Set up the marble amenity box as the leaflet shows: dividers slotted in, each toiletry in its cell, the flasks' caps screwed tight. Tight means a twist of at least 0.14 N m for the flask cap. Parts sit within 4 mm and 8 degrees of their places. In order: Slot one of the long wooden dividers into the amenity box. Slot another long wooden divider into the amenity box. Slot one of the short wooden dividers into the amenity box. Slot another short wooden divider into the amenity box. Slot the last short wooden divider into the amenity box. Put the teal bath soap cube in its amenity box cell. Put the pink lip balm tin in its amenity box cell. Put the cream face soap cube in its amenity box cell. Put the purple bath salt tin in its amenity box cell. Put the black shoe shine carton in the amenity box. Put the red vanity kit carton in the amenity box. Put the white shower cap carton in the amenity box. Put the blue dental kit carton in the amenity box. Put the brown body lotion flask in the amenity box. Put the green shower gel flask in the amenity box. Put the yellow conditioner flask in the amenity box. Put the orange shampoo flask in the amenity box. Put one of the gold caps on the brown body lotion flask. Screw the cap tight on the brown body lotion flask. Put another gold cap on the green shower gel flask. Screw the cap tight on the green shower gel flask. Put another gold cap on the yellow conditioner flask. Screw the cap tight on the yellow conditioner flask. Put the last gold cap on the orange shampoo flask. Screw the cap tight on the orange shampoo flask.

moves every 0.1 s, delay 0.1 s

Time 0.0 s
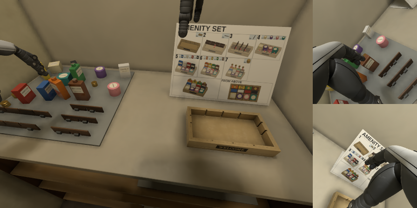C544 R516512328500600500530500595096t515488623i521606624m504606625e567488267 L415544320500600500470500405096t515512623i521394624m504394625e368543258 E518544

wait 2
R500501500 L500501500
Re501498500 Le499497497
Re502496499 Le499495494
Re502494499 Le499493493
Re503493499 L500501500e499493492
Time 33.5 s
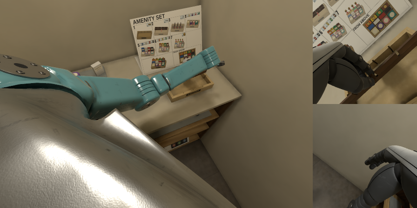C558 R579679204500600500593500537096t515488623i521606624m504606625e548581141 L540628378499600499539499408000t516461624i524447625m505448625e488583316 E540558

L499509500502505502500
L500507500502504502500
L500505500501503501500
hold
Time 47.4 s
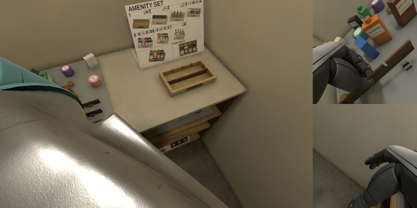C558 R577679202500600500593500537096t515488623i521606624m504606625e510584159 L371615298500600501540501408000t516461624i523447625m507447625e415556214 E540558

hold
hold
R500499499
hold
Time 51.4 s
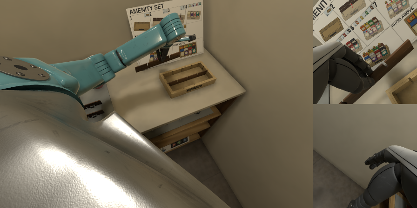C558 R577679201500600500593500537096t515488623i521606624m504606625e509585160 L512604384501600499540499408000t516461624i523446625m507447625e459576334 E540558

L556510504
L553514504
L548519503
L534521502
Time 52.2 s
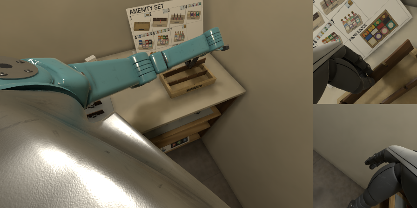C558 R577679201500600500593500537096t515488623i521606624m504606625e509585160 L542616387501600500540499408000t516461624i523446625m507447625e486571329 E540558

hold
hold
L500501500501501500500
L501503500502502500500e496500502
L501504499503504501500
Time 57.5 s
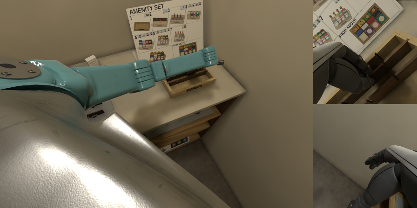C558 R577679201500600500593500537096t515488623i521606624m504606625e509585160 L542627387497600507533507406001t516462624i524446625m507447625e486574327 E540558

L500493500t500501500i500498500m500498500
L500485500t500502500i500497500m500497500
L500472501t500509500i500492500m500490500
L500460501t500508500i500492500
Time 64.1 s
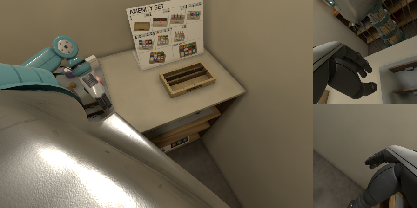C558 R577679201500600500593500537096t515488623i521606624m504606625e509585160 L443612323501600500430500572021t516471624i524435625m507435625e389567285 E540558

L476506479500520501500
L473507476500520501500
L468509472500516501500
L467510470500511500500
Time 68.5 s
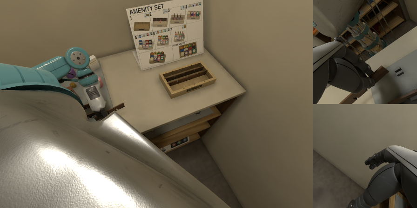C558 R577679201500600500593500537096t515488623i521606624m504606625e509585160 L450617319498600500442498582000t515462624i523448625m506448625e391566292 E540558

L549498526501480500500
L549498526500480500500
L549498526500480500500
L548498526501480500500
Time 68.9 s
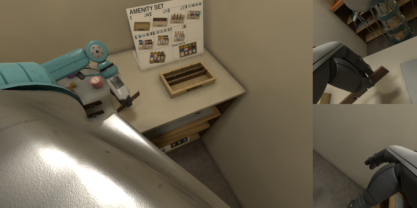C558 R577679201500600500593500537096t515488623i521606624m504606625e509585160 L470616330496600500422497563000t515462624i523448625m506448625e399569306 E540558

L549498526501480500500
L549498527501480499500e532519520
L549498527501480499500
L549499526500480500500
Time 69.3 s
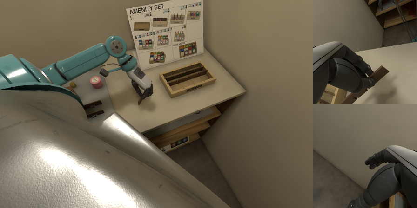C558 R577679201500600500593500537096t515488623i521606624m504606625e509585160 L490616341496600499408496538000t515462624i523448625m506448625e412575316 E540558

L550499526500480500500
L550498526501480500500
L550498526501480500500
L549498526500480500500
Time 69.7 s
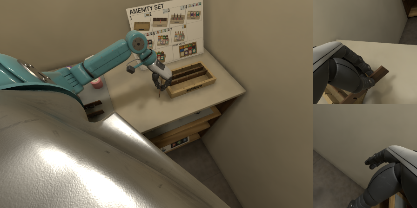C558 R577679201500600500593500537096t515488623i521606624m504606625e509585160 L510615352495600498401495511000t515462624i523448625m506448625e429581323 E540558

L549498526500480500500
L550498526500480500500
L550499526501480500500
L550499526501480501500
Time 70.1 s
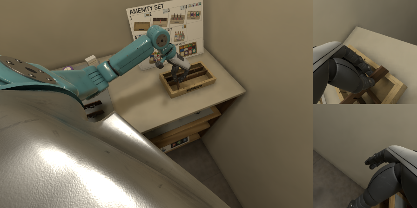C558 R577679201500600500593500537096t515488623i521606624m504606625e509585160 L530614363495600495402494482000t515462624i523448625m506448625e449583328 E540558

L550498526500483501500
L550498526500486500500
L547500524501490500500
L541503520501494500500
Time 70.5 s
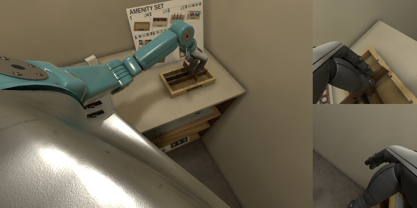C558 R577679201500600500593500537096t515488623i521606624m504606625e509585160 L550613374495600493408493463000t515462624i523447625m506448625e471577331 E540558

L528506514
L515509507
L506507502
L502503500
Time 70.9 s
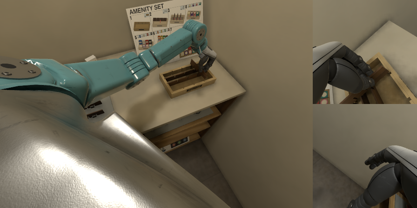C558 R577679201500600500593500537096t515488623i521606624m504606625e509585160 L558616377495600493408493461000t515462624i523447625m506448625e480573331 E540558

L500501500501500500500
hold
hold
L500502500501501498500
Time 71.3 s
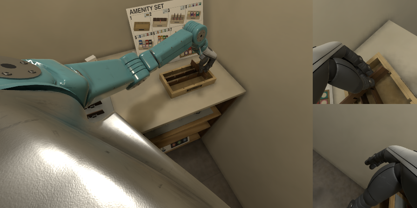C558 R577679201500600500593500537096t515488623i521606624m504606625e509585160 L558616378495600494408493460000t515462624i523447625m506448625e480573330 E540558

L500503500502502496500
L499504500502503495500
L499505500502503496500
hold
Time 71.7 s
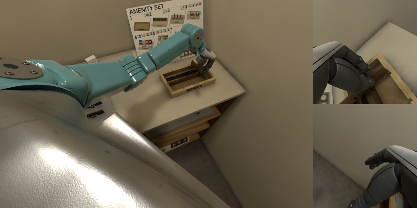C558 R577679201500600500593500537096t515488623i521606624m504606625e509585160 L558617378501600497407500464000t515462624i523447625m506448625e477576330 E540558

hold
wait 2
L500501500
L500502500
L500502500499500499500
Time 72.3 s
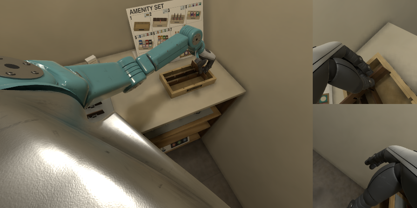C558 R577679201500600500593500537096t515488623i521606624m504606625e509585160 L558618378501600497407500464000t515462624i523447625m506448625e477576329 E540558

L500502500
L500502500500501500500
L501502500500502500500
L501501500500502500500
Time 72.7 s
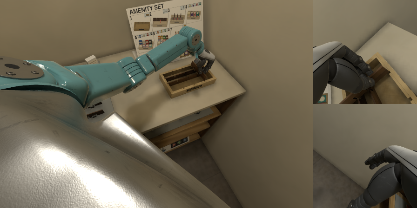C558 R577679201500600500593500537096t515488623i521606624m504606625e509585160 L558619378502600497406501465000t515462624i523447625m506448625e477576329 E540558

L500501501500502500500
L500502501501501500500
L500503500501499501500
L500503500501498501500
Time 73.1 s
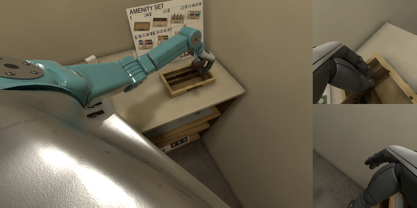C558 R577679201500600500593500537096t515488623i521606624m504606625e509585160 L558619378502600497406501467000t515462624i523447626m506448625e478576329 E540558

L501502500501497500500
L501500501500497500500
hold
L500500500500500500500
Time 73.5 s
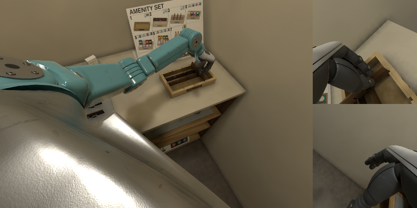C558 R577679201500600500593500537096t515488623i521606624m504606625e509585160 L558620378501600498407500463000t515462624i523447625m506448625e478576329 E540558

L499501499501502500500
L498501499500503500500
hold
L500502500501500500500
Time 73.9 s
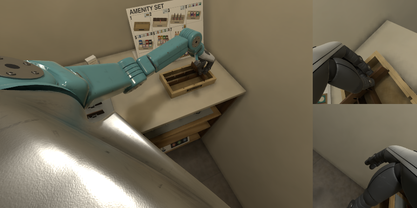C558 R577679201500600500593500537096t515488623i521606624m504606625e509585160 L558620378501600498406500466000t515461624i523447625m506448625e477576329 E540558

L501503499502499501500
L501503499502499501500
hold
hold
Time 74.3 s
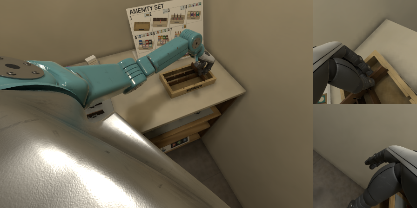C558 R577679201500600500593500537096t515488623i521606624m504606625e509585160 L558621378500600500406500465000t515461624i523447625m506448625e477577329 E540558

hold
L500500500501500499500
L499501499502500498500
L499503499
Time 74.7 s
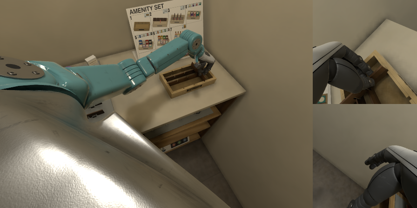C558 R577679201500600500593500537096t515488623i521606624m504606625e509585160 L558621378502600502406502465000t515461624i523447625m506448625e476578328 E540558

L499505499501500499500
L500505500
L500505500500501499500
L500505500
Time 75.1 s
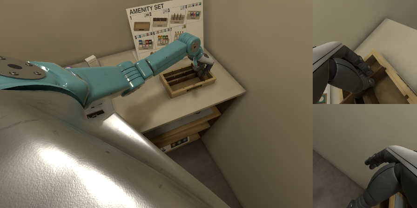C558 R577679201500600500593500537096t515488623i521606624m504606625e509585160 L558623378503600502406504465000t515461624i523447625m506448625e476579328 E540558

L500506500500500500500
L500505500
L500505500
L500505500
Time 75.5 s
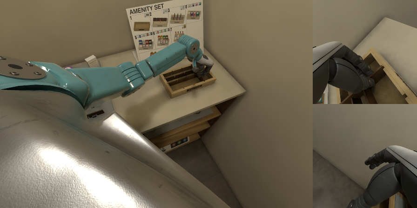C558 R577679201500600500593500537096t515488623i521606624m504606625e509585160 L558625378503600502406504465000t515461624i523447625m506448625e476579327 E540558

L500505500
L500504500
hold
hold
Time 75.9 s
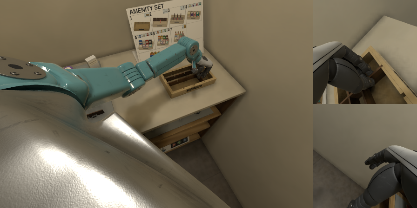C558 R577679202500600500593500537096t515488623i521606624m504606625e509585161 L558627378503600502406504465000t515461624i523447625m506448625e476579327 E540558

L500501500t501492498i499504499m500505498
L500500500t500501500i500501500m500501500
Li500499500m500499500
L500499500t500501500i500498500m500498500
L500496500t500501500i500498500m500498500
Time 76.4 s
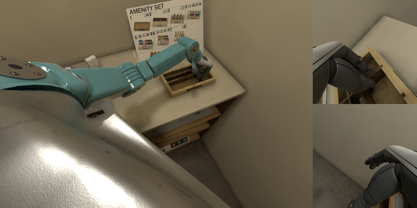C558 R577679201500600500593500537096t515488623i521606624m504606625e509585160 L558627378503600502406504465002t515464625i524446626m506447626e476579327 E540558

L500493500t500502500i500497500m500497500
L500492500t500506500i500493500m500492500
L500493500t500504500
L500495501
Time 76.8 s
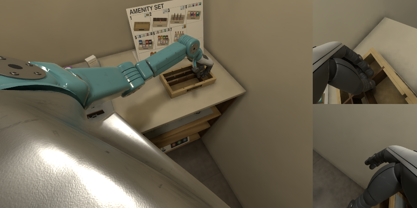C558 R577679201500600500593500537096t515488623i521606624m504606625e509585160 L558624377503600502406504465012t515467625i524441626m506441626e476579328 E540558

hold
L500500500
hold
Lm500500499
R500498501 L500497500
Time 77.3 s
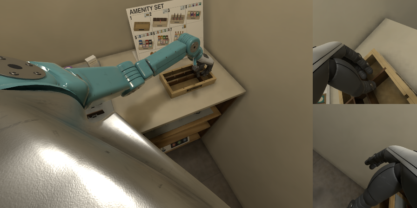C558 R577679201500600500593500537096t515488623i521606624m504606625e509585160 L558623378503600502406504465015t515468625i524438626m506438626e476579328 E540558

R500491501e496493504 L500490500e502491497
R500482500e494485506 L500481500e503482495
R500476500e494480505 L500476500e503476495
R500476500e494480503 L500477499500500500500e502476497
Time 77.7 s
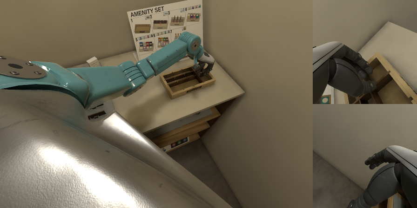C558 R578678203500600500593500537096t515488623i521606624m504606625e508585163 L559622379503600502406504465016t515469625i524438626m506438625e478578328 E540558

R500480500e496481504 L500480500e502477497
R499487500e498485505 L500487500e503481496
Re499493504 L500496500
R500499500
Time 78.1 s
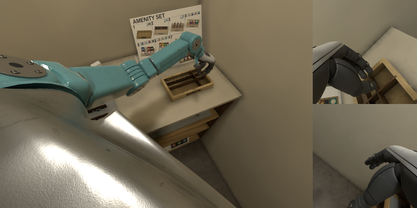C558 R579679204500600500593500537096t515488623i521606624m504606625e508586166 L560624380503600502406504465016t515469625i524438626m506438625e480578328 E540558

hold
hold
hold
L494497498t500501499i500499499m501499500
L487497495t500503499i500497499m501497500
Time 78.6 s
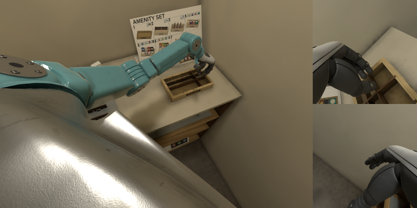C558 R579679204500600500593500537096t515488623i521606624m504606625e508586166 L560623380503600503406504465016t515469625i524438626m506438625e479578327 E540558

L473499489500501500500t500503500i500497500m500497500
L462500484499504500500
L453501480498508500500
L450502479498513500500
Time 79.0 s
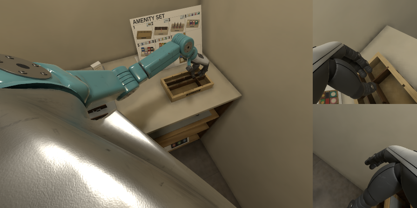C558 R579679204500600500593500537096t515488623i521606624m504606625e508586166 L548623375503600502405504469022t515471624i524435626m506435625e463585325 E540558

L449503479497517500500
L449503479497518500500
L449502479496519501500
L449503479496520501500
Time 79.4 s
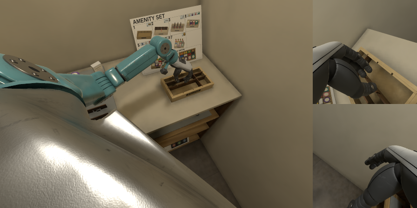C558 R579679204500600500593500537096t515488623i521606624m504606625e508586166 L526624365503600499400503491022t515472624i524435626m506435625e443586323 E540558

L450502479496520501500
L450503479497520501500
L449503479497520501500e465491492
L449503479497519501500e467490491
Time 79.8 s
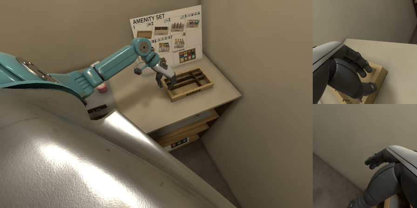C558 R579679204500600500593500537096t515488623i521606624m504606625e508586166 L506625356501600495402502519022t515472624i524435626m506435625e427582321 E540558

L449502479497519501500
L449502480497520502500
L450503480497520502500
L450503479497519502500
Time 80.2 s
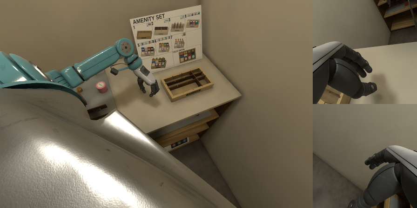C558 R579679204500600500593500537096t515488623i521606624m504606625e508586166 L484626348497600492411501545022t515472624i524435626m506435625e413576317 E540558

L450503479497519502500
L449502479497520503500
L450502479498520503500
L450503479498519503500
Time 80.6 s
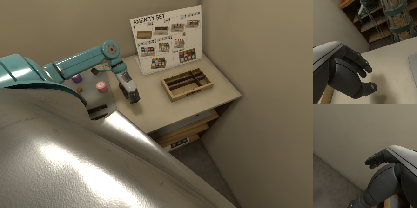C558 R579679204500600500593500537096t515488623i521606624m504606625e508586166 L463627338492599490427501568022t515472624i524435626m506435625e402568313 E540558

L449503478498519503500
L449503478498519503500
L449502478498518502500e481487479
L450503479499515502500
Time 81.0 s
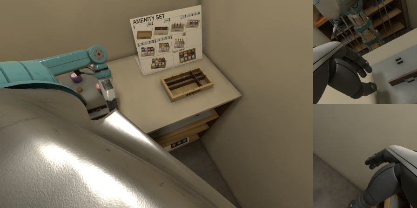C558 R579679204500600500593500537096t515488623i521606624m504606625e508586166 L442628329486599491448500585022t515472624i524435626m506435625e394560306 E540558

L452504479499510502500
L456504481500506502500
L468506487500503501500
L481507493
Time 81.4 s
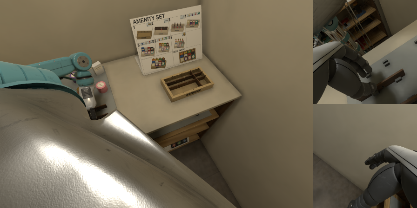C558 R579679204500600500593500537096t515488623i521606624m504606625e508586166 L424629321483598493460500591022t515472624i524435626m506435625e388558295 E540558

L491505497
L497502499
hold
hold
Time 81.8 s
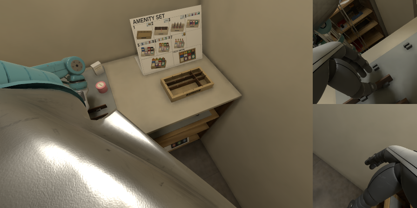C558 R579679204500600500593500537096t515488623i521606624m504606625e508586166 L420631320483598492460500592022t515472624i524435626m506435625e387558293 E540558

L500505500500500501500t500494500i500506500m500504500
L499511500
L499516501t500495500i500506500m500505500
L499517501t500495500i500506500m500505500
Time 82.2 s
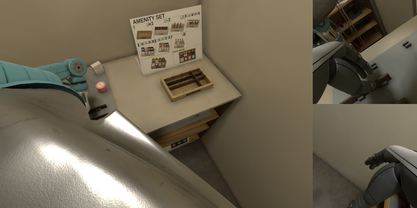C558 R579679204500600500593500537096t515488623i521606624m504606625e508586166 L420635320482598492460500592011t515466624i524441626m506439625e388559295 E540558

L500515500t500496500i500506500m500505500
L500512500t500495500i500507500m500505500
Lt500495500m500505500
Lt500500499i500502499m500505500
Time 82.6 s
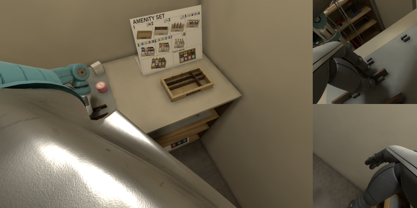C558 R579679204500600500593500537096t515488623i521606624m504606625e508586166 L420640320482598492460500592002t515462625i524446627m506445625e389561296 E540558

Lt500498499i499505498m500500499
L500501500t501491497i498508497m500502498
Lt502484495i498510497m500505497
Lt502481493i497511496m499507497
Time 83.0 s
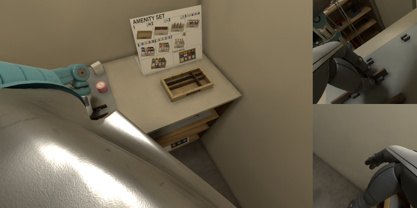C558 R579679204500600500593500537096t515488623i521606624m504606625e508586166 L420640320482598492460500592000t515461624i525447626m506446625e389561295 E540558

Li497512496
hold
Lm500506497
Lt503483494i497507498
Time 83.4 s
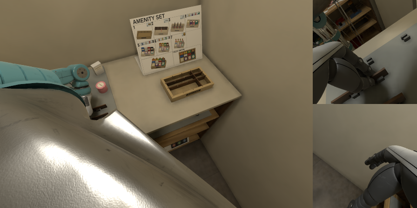C558 R579679204500600500593500537096t515488623i521606624m504606625e508586166 L420640320482598492460500592000t515461624i526448626m506447625e389561295 E540558

hold
Lt502482493
hold
hold
Lt501483493i499505498
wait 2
